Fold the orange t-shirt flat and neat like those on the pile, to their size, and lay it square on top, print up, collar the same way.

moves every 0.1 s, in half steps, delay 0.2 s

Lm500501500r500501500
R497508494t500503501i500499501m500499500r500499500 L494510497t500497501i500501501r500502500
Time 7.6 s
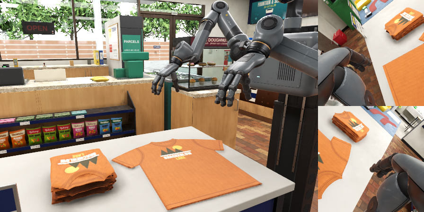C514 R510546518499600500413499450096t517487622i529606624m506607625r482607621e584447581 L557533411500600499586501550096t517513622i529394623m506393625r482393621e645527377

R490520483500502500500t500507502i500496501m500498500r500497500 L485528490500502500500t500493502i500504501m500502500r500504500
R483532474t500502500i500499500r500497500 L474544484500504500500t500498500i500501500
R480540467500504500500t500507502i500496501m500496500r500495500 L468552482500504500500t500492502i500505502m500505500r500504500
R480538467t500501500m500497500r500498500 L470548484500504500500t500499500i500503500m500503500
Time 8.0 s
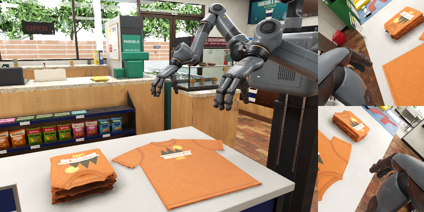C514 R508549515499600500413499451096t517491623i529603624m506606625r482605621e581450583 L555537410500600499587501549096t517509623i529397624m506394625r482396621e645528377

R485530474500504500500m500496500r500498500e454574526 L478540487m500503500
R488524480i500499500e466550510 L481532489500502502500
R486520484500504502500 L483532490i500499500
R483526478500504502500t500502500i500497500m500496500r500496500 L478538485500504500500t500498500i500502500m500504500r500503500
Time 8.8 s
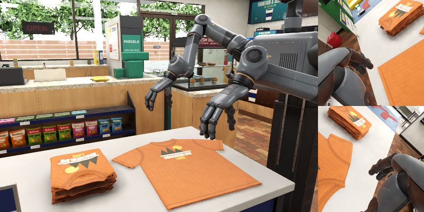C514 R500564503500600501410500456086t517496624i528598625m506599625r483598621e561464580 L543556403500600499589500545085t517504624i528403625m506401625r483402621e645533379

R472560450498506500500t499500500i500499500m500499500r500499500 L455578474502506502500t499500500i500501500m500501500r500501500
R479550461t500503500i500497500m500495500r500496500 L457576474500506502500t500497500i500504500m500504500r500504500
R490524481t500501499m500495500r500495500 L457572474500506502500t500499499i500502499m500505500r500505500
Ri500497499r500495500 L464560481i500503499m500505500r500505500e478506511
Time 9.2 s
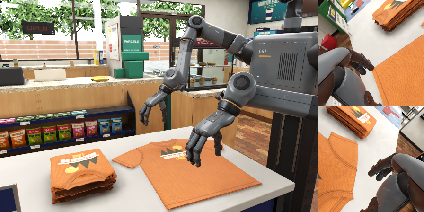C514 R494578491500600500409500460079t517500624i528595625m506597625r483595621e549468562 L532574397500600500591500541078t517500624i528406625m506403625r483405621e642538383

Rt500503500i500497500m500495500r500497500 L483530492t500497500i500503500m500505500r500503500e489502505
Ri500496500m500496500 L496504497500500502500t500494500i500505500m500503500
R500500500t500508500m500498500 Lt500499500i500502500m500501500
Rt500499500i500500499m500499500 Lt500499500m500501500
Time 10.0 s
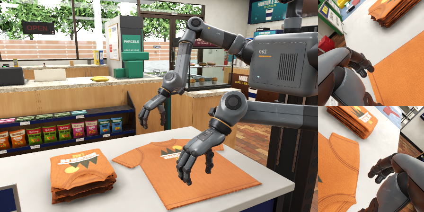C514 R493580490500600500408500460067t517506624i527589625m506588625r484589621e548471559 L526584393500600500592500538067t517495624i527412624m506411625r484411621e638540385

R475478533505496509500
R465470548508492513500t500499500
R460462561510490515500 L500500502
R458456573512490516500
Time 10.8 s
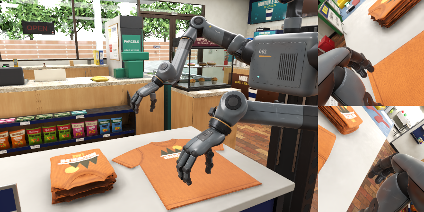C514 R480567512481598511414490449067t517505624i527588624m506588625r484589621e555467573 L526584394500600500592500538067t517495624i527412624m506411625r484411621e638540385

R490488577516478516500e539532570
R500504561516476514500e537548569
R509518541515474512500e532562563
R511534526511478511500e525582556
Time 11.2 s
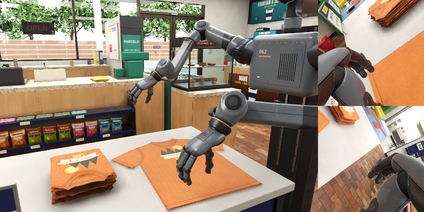C514 R476562531467592519425486436067t517505624i527588624m506588625r484589621e563471588 L526584394500600500592500538067t517495624i527412624m506411625r484411621e638540385

R507544507505488511500
R506550483499494508500
R505552464496498503500
R493544449486514498500e490614497
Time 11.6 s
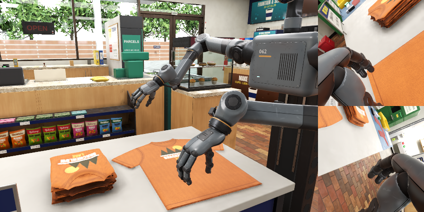C514 R477570535457588520435485426067t517505624i527588624m506588625r484589621e569488600 L526584394500600500592500538067t517495624i527412624m506411625r484411621e638540385

R482532441477532491500e481616479
R481526433472540482500
R490524420473538478500
R502522406477532475500
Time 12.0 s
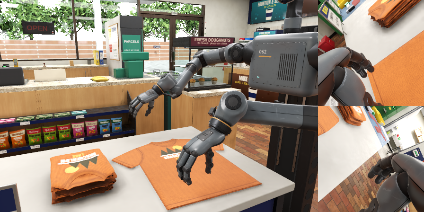C514 R475579523463592515424480438067t517505624i527588624m506588625r484589621e567512599 L526584394500600500592500538067t517495624i527412624m506411625r484411621e638540385

R516520397481524475500
R524512396485518476500
R529506401491512479500
R530500409492506481500
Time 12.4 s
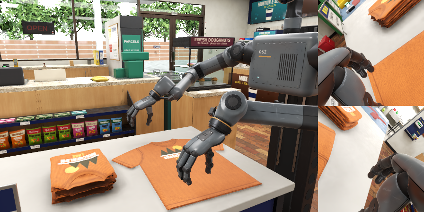C514 R477584502483598505410487459067t517505624i527588624m506588625r484589621e559530587 L526584394500600500592500538067t517495624i527412624m506411625r484411621e638540385

R530500423494504485500
R526496439498502488500e481510457
R520496456499500492500e484502470
R509496475499500496500
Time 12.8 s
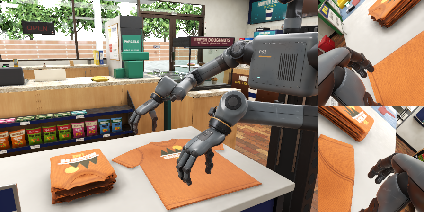C514 R484585483497600500407497464067t517505624i527588624m506588625r484589621e553538573 L526584394500600500592500538067t517495624i527412624m506411625r484411621e638540385

R505500491
hold
hold
hold
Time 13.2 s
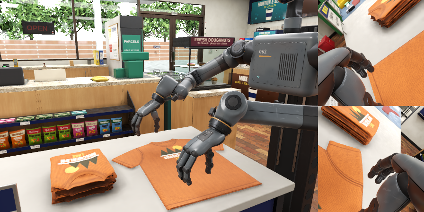C514 R486584478500600500406500465067t517505624i527588624m506588625r484589621e551538568 L526584394500600500592500538067t517495624i527412624m506411625r484411621e638540385

R500514500t500501500r500499500 L493514493500502500500r500501500
R500528500i500499500m500499500r500498500 L485530488i500501500r500502500
R500536498t500502500i500497500 L482538485500502500500t500496500i500503500m500501500
R500534498t500501500i500499500 L482536485500504500500t500499500i500501500
R502534498t500502500i500498500m500499500 L484534486t500497500i500502500m500501500
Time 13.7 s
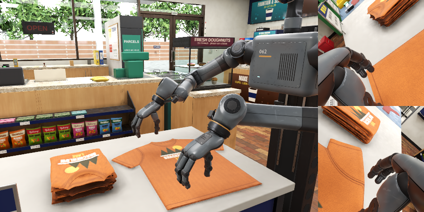C514 R486587478500600500406500465066t517505624i527588624m506588625r484588621e551540568 L525587392500600500593500538067t517495624i527412624m506411625r484412621e637540386

R502532498t500501500i500501500 L485534488500502500500t500501500i500499500m500501500
R500526500 L491526493
R500518500i500501500 L496518497t500501500
R500514500 L500514498
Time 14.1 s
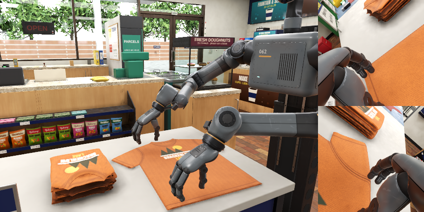C514 R487594478500600500407500464063t517507624i527586624m506587625r484587621e553542567 L521594389500600500593500536063t517493624i527414624m506412625r484413621e634542388

R502512500 L500514500
R502512500 L500512502
R500512500 L500512500
R498508500 L502512500
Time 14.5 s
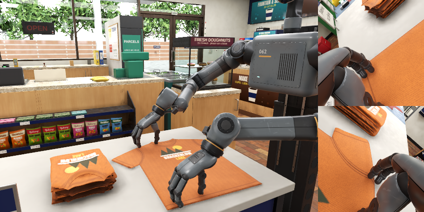C514 R487598478500600500407500464064t517507624i527587624m506587625r484587621e553544566 L520598389500600500594500535064t517493624i527413624m506413625r484413621e633543390

hold
Rt500499500
hold
Li500500501
Lm500499501
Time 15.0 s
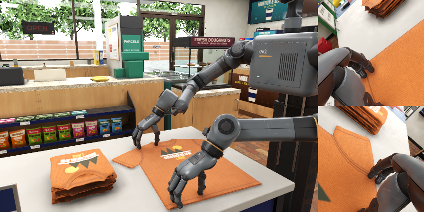C514 R487599478500600500407500464064t517507624i527587624m506587625r484587621e554544566 L520598389499600500594501535064t517494624i527413625m506413624r484413621e633543390

hold
R498502500t499500499
Lt500499500
hold
R498502498
hold
L502510500i500500499
R498504500t501500501 L502508500
Rt501504501i500498500r500495500 L502506500t500498500i500502500m500502501r500503500
Rt501509500i500496500m500498500r501493500 Lt500492500i500503500m500503500r501506500
Rt501513500i500494501m500497500 Lt501484499i499508500m500505499
Rt501513499i500493500m500497500 Lt501482498i499509499m500507499r500505500
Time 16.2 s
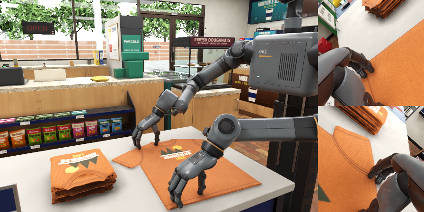C514 R486600478500600500407500464064t517506624i527587624m506586624r484586621e554544566 L520598389499600500593501535063t517493624i527414625m506413625r484413621e633543390

Rt501514499i499491500m500495500r500497500 Lt501483497i499510499m500508499r500505500
R500506500t500509499m500495499r500496500 Lt500492499m500507500r501507500
Rt500505500m500495500r501494500 Lt500498500i500504500
Rt499501500i500497500m500495500r501493500 Lt499506502i500499501m500500501r500501500
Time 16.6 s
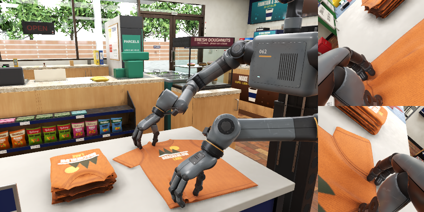C514 R486599478500600500407500464045t518520623i527579625m506583624r484580621e554544566 L520598389500600500594500535037t518475622i526423624m506420624r484420621e633543390

Rt500499500 Lt499512502i500495501m500497501r500496500
Ri500498500m500497500r500496500 Lt499513502i500495501m500496501r500495500
Rr500497500 Lt500511500i501495500m500496500
Rt499498501 Lt500508500i500496500m500496500
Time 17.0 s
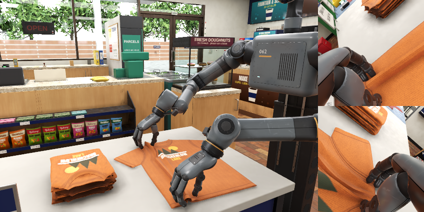C514 R486600478500600500407499464035t517524623i526575625m506577624r485573621e554544566 L520598389499600500594501535037t517477623i526424624m506423624r485423621e633543390

Lt500506500
Rr500499500 Lt500504500i500497500m500498501
Rt500498500r500501500 Lt500497500i500501500m500500501r500504500
Rt500495500i500501500m500501500r500504500 Lt500488499i500506500m500502500r500505500
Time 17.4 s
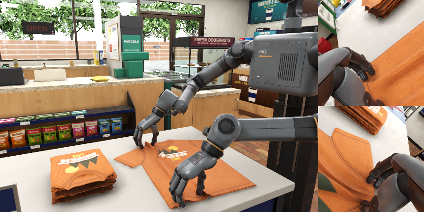C514 R486599478500600500407499464035t517523623i526575625m506575624r485570621e554544566 L520598389500600500594500535053t517489624i527420625m506419624r484420621e633543390

Rt500493500i500503500m500502500r499507500 Lt501478497i499511499m500505499
Rt500493500m500503500r499507500 Lt502475495i499513498m500507499
Rt500494500i500503500 Lt501485497m500507499r500504500
Ri500503500 Lt500496500i500505500m500505500r501506500
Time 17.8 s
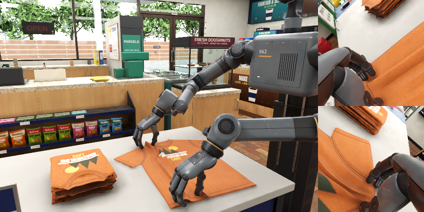C514 R486600478500600500407500464039t517521623i526575625m506576624r485573621e554544566 L520598389500600500594500535039t517479623i526424624m506421624r485424621e633543390

Rt500500501i500501500r500497500 Lt499503502i500501501
Rt500506500i500497500m500499500r501494500 Lt499509502i500497501m500499501r500500499
Rt500512499i499494500m500497500 Lt499514502i501493501m500497501r500495500
Rt501516498i499491499m500496500 Lt499514502i501492501m500496501
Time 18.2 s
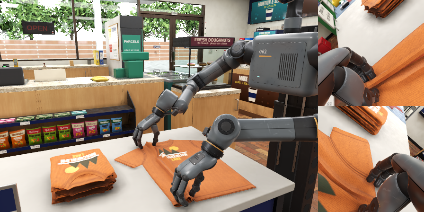C514 R486600478500600500407500464045t517516623i526577625m506578624r485576621e554544566 L520598389500600500594500535020t518467621i525433624m506428623r485430621e633543390

Rt501511498r500498500 Lt500511501i501492501m500496501
Rt500504500m500497500r500497500 Lt500508501i501494501r500498500
Rt500499500i500499500m500497500r500496500 Li500495501m500497501r500499500
Rt499497501m500498500r500496500
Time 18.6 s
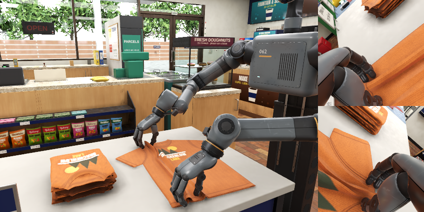C514 R486600478500600500407500464026t518530622i526570624m506574624r485572621e554544566 L520598389500600500594500535037t517480623i526426624m506426624r485425621e633543390

Rt499497501r500498500 Lt500496500i500501500m500500501r500505500
Rt499495501i500502501m500501500r500502500 Lt500489499i500505499m500502500r501506500
Rt499492501i500504501r500505500 Lt501482497i499509498m500504499
Rt500492501r499506500 Lt501482496i499510498m500506498
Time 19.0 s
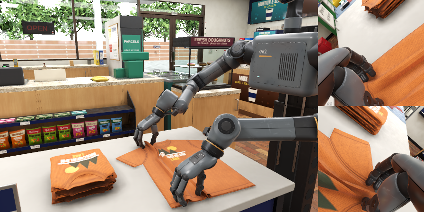C514 R486600478500600500407500464025t517529622i526569624m506572624r486567621e554544566 L520598389500600500594500535044t517484624i526424625m506424625r485425621e633543390

Rt500492501i500504500 Lt501490498m500505499r500503500
Rt500494500 Lt500499500i500502500r500503500
Rt500499500i500499500m500498500r500498500 Lt500503502i500500501m500501501r500504500
Rt500504500m500500501r501494500 Lt499505502i500499501
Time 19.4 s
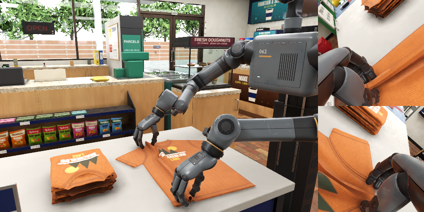C514 R486600478500600500407500464033t517523623i526572624m506573624r485573621e554544566 L520599389500600500594500535017t518465621i525434623m506430623r485431621e633543390

Rt500510499i500495500m500499500 Lr500503500
Rt501516497i499493499m500497499 Lm500501501r500503500
Rt502521494i499488497m500494498r500498500 Lt500502501r500501500
Rm500494499r500498500 Lt500504501i500499501r500498500
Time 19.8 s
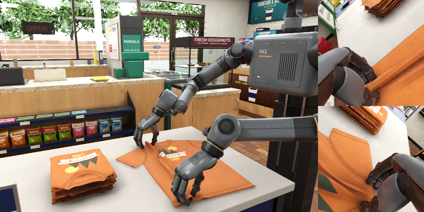C514 R486599478500600500407500464031t517524623i526571624m506572625r485569621e554544566 L520598389500600500594500535020t517469623i525434624m506431624r486435621e633543390

Rt501512496i499492498m500494499r500497500 Lt500502501i500497501m500499501r500498500
Rt500505499r500496500 Lt500497499i500501500m500501500r500501500
Rt500502501i500497500m500498500 Lt500492498i500503499m500502499
Rt499498502i500498501r500497500
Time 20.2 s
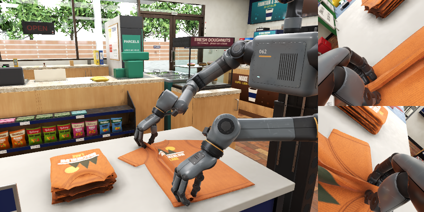C514 R486600478500600500407500464004t519543618i525561622m506565623r486566621e554545566 L520598389500600500594500535022t517471623i525433624m506432624r486435621e633543390

Rt500499501i500498500m500498500r500497500 Lt501490497i500505499m500503499r500501500
Rt500499501i500498500m500498500r500497500 Lt502486495i499507498m500504499
Rt500503499i500496499m500497500r500497500 Lt503479492i499512497m500507499r500501500
Rt500504499 Lt502481491i499512496m500507498
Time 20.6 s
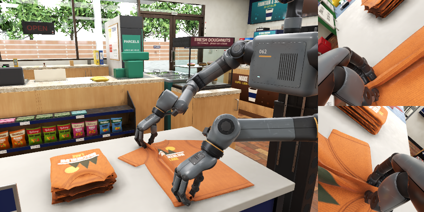C514 R486600478500600500407500464004t518542620i525560623m506564623r486562621e554544566 L520598389500600500594500535012t517464621i525436623m506434623r486437621e633543390

Rt501511496i499492498m500496499 Lt502482492i499513496m500506499r500502500
Rt501514495i499490497m500495499r500499500 Lt503482491i499514495m500506498r500503500
Rt502520491i499486495m500493498r500499500 Lt503481491i499515495m500506498r500503500
Rt503522489i499485494m500492497r500498500 Lt503481490i499516494m500507498r500503500
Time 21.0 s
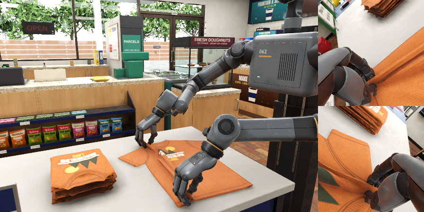C514 R486600478500600500407500464002t518542620i525559623m506562623r486559621e554544566 L520599389500600500594500535000t518455619i525439623m506439623r486438621e633543390

Rt503523488i499484493m500491496r500498500 Lt503480490
Ri499483493r500498500 Li499517494r500502500
Lm500507497
Lt503479490
Rt503523488 Lt503479489i499517493m500508497r500501500
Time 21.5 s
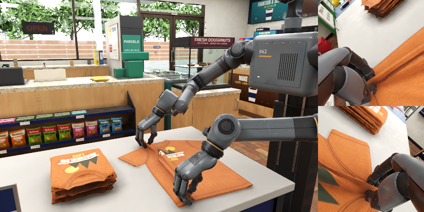C514 R487600478500600500407500464000t518543620i525559624m506561624r487557621e554544566 L520598389500600500594500535000t518455619i525439624m506440623r486442621e633543390

Li499518493
Lt503478489r500501500
Lr500501500
hold
Li498519493m500509497r500501500
R498496500 L500498498
R498484500 L500486498m500509496
R498472502m500491497 L498474498t504477488i498520492m500509496r500501500
R500466502r500499500 L498466498
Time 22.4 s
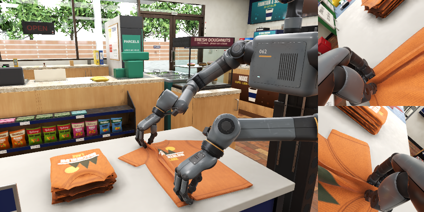C514 R487599478500600500407500464000t518544620i525560624m506561624r487556621e554544566 L521598389500600500594500535000t518454620i525439624m506440624r487444621e634543390

R500460502 L502460498m500509496
R496452499500498502500t503524488i499482493m500491496 L502450498500500502500r500501500
R496444497e487476508 L500444498497498504500e504480484
R496442497499498504500m500490496e487474508 L498442500497498504500
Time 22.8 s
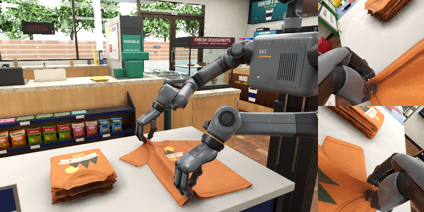C514 R486591478500600500407500464000t518543620i525560624m506561624r487556621e552541568 L521590389500600500593500536000t518454620i525439625m506441624r487445621e634540387

R496442499i498481492r500499500 L500442500
R496444499500498502500 L500442500500498502500
R494442497500498502500 L500442498499498504500m500510496
R497442496497498504500 L500442500
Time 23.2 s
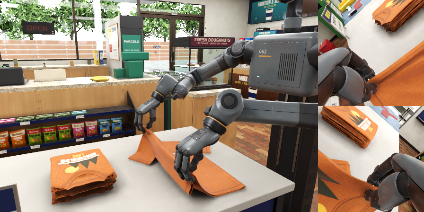C514 R485580478497600499407497463000t518544621i525560624m506560624r487555621e550537569 L520579389498600499593502536000t518454620i525439625m506441624r487446621e634537385

R494442497497498504500t503525487 L498442500497498504500t504476487
R490444497499498506500 L494444497497498506500
R485444494499498506500 L493446495497498506500
R485446492497498506500 L491444495497498506500
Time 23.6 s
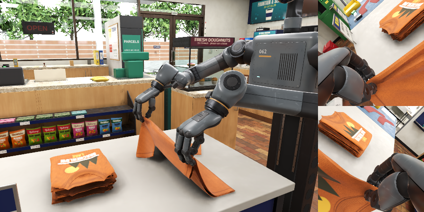C514 R484568477495600498408495462000t518544621i525560624m506560624r487554621e548534569 L520567388495600498592505538000t518454620i525439625m506441624r487446621e634534383

R485444494497498506500 L490444497497498506500
R487444494497498506500 L490444497497498506500e491476493
R487444494497498506500 L492446497497498506500
R487446494497498506500 L493446495497500506500
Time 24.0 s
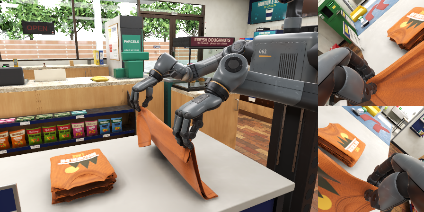C514 R481556475491599496409490461000t518544621i525560624m506560624r487554621e546530568 L518555387491599496591510539000t518454620i525439625m506441624r487446621e633530382

R485444494497498506500e487476494 L491444495497500506500
R485446492497498506500 L491444495497498506500
R483450492497498506500 L489450494499498506500
R481458489497498506500 L485458492499498506500
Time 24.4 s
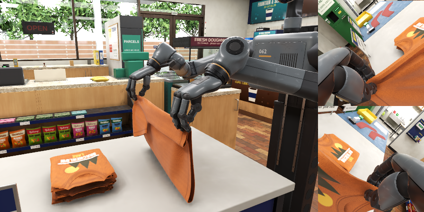C514 R477544474487599494410485460000t518544621i525560624m506560624r487554621e543526566 L516543387486599493591515539000t518454620i525439625m506441624r487446621e630525381

R478464487497498506500 L483464490497498504500
R476466487 L481466489497498504500
R476466487497498504500 L481466489497498504500
R475464489497498506500 L481464489497498506500
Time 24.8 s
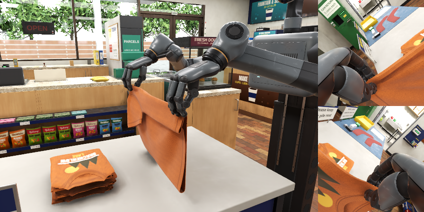C514 R472533471482598492411481459000t518544621i525560624m506560624r487554621e540522562 L513532385483598492589519541000t518454620i525439625m506441624r487446621e626521381

R477464489497498506500 L481464491497498506500
R478464487497498506500 L481466491497498506500
R476466487 L481466489
R476466487497498504500 L481466489497498504500
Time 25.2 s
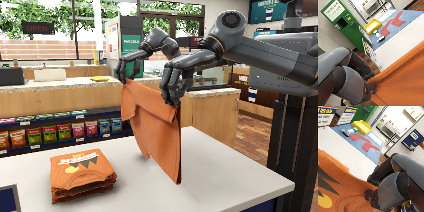C514 R467527469480597490412478458000t518544621i525560624m506560624r487554621e538520559 L509526383480597490588523542000t517454620i525439625m506441624r487446621e623519382

R480472487 L483470490
R483482490499500504500 L487482492
R487490492 L487488492500500502500
R487490492 L487494492
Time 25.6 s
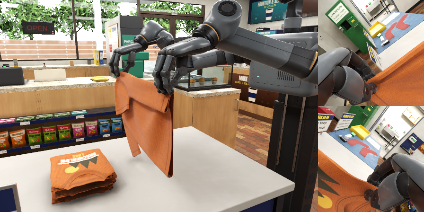C514 R462519466478597489413475457000t518544621i525560624m506560624r487554621e535517553 L504518380477597489587525542000t517454620i525439625m506441624r487446621e619514384

R487492492 L487492492
R487492492 L487492492
R491494495 L491494495
hold
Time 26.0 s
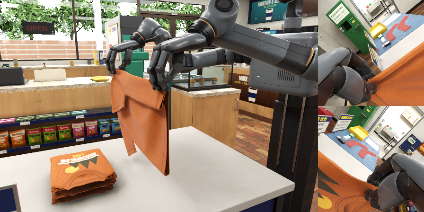C514 R459518464477597489413474457000t518544621i525560624m506561624r487554621e535516551 L502517379477597488587526542000t517454620i525439625m506441624r487446621e617513385

hold
hold
hold
hold
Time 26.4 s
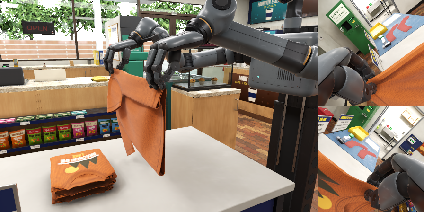C514 R458517463477597489413474457000t518544621i525560624m506561624r487554621e534515549 L500516378477597488587526542000t517454620i525439625m506441624r487446621e616512385

R502498502
hold
hold
R502498500
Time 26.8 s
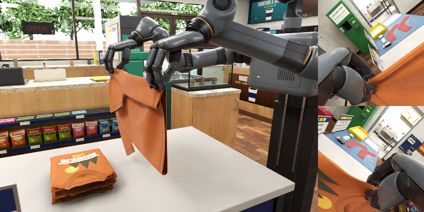C514 R458517464476597489413474457000t518544621i525560624m506561624r487554621e534515550 L500516378477597488587526542000t517454620i525439625m506441624r487446621e616512385

hold
hold
hold
hold
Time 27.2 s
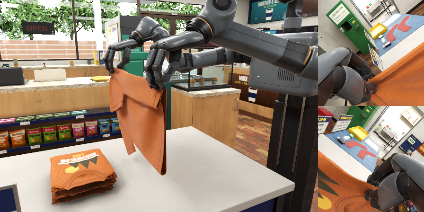C514 R458517464476597489413474457000t518544621i525560624m506561624r487554621e534515550 L500516378477597488587526542000t517454620i525439625m506441624r487446621e616512385

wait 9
R510512503 L510512503e513504492
R519526509 L519524509
R523532511 L523532509
R523528511 L523530509
R524528513e510510530 L525530511
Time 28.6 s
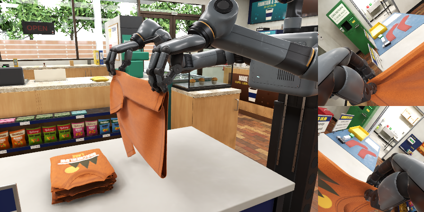C514 R460520464476597489413474457000t518544621i525560624m506561624r487554621e535517552 L502519379477597488587526542000t517454620i525439625m506441624r487446621e618514384

R526530514500500502500 L526528514500500502500
R528530514498500502500 L530528514499500504500
R530528516498500502500 L530528514
R530528514499498504500 L530528514498500502500
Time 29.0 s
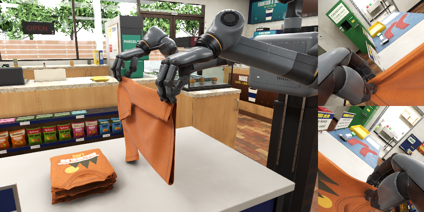C514 R465526467476596489414473457000t518544621i525560624m506561624r487554621e538520558 L507525381476596488587527542000t517454620i525439625m506441624r487446621e624519382

R528528514499500504500 L530528514497500504500
R528528516498500502500 L528530514
R530528516498500502500 L528530514500500502500
R530532516497500504500 L532530514497500504500
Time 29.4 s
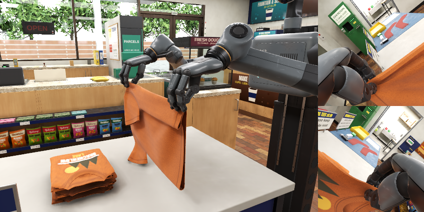C514 R471532470473595487415470457000t518544621i525560624m506561624r487554621e541524565 L514531384473595487586530542000t517454620i525439625m506441624r487446621e631524380

R532536516497500504500 L534534517497500504500
R534536517497500504500 L534536517497500504500e539518495
R534534517499500504500 L534536517497500506500
R534536517499500506500 L534536517
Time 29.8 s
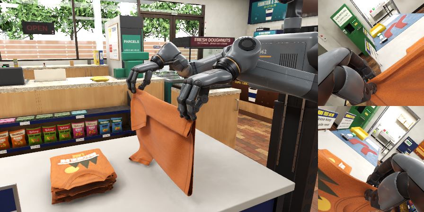C514 R478539473471594485415467458000t518544621i525560624m506561624r487554621e546528572 L520538387471595486585533542000t517454620i525439625m506441624r487446621e638530379

R534536517497500506500 L534536517497500504500
R534536517497500504500e528510530 L534536517497500506500
R534536519497500504500 L534536517497500506500
R534536519497500504500 L534536517497500504500
